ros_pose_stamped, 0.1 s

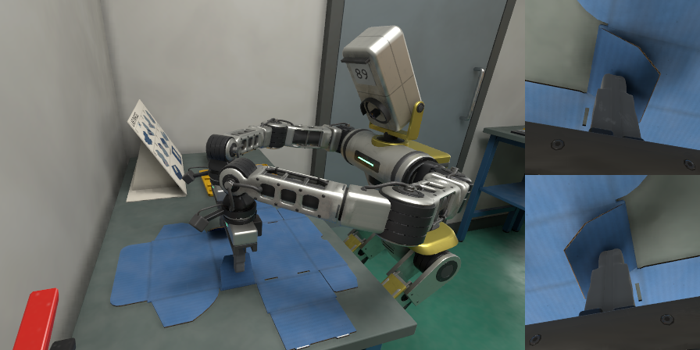R 545 13 840, 0 0 -100, -1 -100 0, 0. L 546 194 840, 0 0 -100, -1 -100 0, 0. Base. Camera 661 690 1269, -29 -87 -39, -95 30 3
right_pose: {position: {x: 0.5454, y: 0.0128, z: 0.8397}, orientation: {x: -1.000, y: 0.005, z: 0.001, w: 0.000}}
right_gripper: {position: 0.0000}
left_pose: {position: {x: 0.5462, y: 0.1942, z: 0.8400}, orientation: {x: 1.000, y: -0.003, z: 0.001, w: 0.000}}
left_gripper: {position: 0.0000}
base: {forward: 0.0000, left: 0.0000, turn_left: 0.000}

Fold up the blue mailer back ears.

right_pose: {position: {x: 0.5464, y: 0.0222, z: 0.8227}, orientation: {x: -1.000, y: 0.005, z: 0.001, w: 0.001}}
left_pose: {position: {x: 0.5465, y: 0.1853, z: 0.8230}, orientation: {x: 1.000, y: -0.003, z: 0.000, w: 0.001}}
base: {forward: 0.0002, left: 0.0001, turn_left: 0.000}
